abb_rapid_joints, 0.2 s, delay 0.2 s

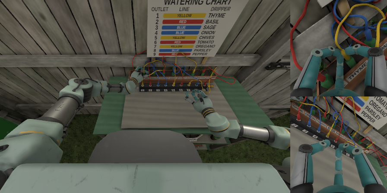R joints 39 72 -84 134 -18 -71 -147, 481 -301 162, 97 10 -22, 10 -99 0, 17, tips 0 -34 147, 8 4 147, -6 4 146. L joints 72 16 -114 67 -30 -51 -120, 748 16 136, 92 -40 -5, -40 -92 -3, 8, tips 0 26 132, 5 3 134, -4 2 133. Torso joints 424. Base. Head 0 53. Camera 100 -2 631, 60 0 -80, 0 -100 0
T_ROB_R: MoveAbsJ [39.0,71.8,-83.6,134.2,-18.0,-70.9,-146.8], vmax, fine, tool0;
T_ROB_R: g_MoveTo 17.0;
T_ROB_R: Set_thumb [0.0,-33.7,146.7];
T_ROB_R: Set_index [7.7,3.5,146.8];
T_ROB_R: Set_middle [-6.4,3.5,146.2];
T_ROB_L: MoveAbsJ [71.8,15.6,-114.3,66.7,-30.2,-50.9,-119.8], vmax, fine, tool0;
T_ROB_L: g_MoveTo 8.3;
T_ROB_L: Set_thumb [0.0,25.7,131.6];
T_ROB_L: Set_index [5.2,2.8,133.6];
T_ROB_L: Set_middle [-4.2,2.4,133.1];
Set_torso [424.2];
Set_base [0.0,0.0,0.0];
Set_head [-0.1,52.8];

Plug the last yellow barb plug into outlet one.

T_ROB_R: MoveAbsJ [38.9,71.9,-83.6,134.3,-18.0,-71.0,-146.8], vmax, fine, tool0;
T_ROB_R: g_MoveTo 15.7;
T_ROB_R: Set_thumb [0.0,-34.3,146.3];
T_ROB_R: Set_index [6.5,3.9,146.9];
T_ROB_R: Set_middle [-5.0,3.3,145.9];
T_ROB_L: MoveAbsJ [72.1,16.1,-114.2,67.8,-29.6,-51.3,-120.6], vmax, fine, tool0;
T_ROB_L: g_MoveTo 26.1;
T_ROB_L: Set_thumb [0.0,10.4,122.6];
T_ROB_L: Set_index [-23.4,13.3,102.7];
T_ROB_L: Set_middle [23.1,12.8,102.9];
Set_base [-0.1,0.0,0.0];
Set_head [0.0,52.7];
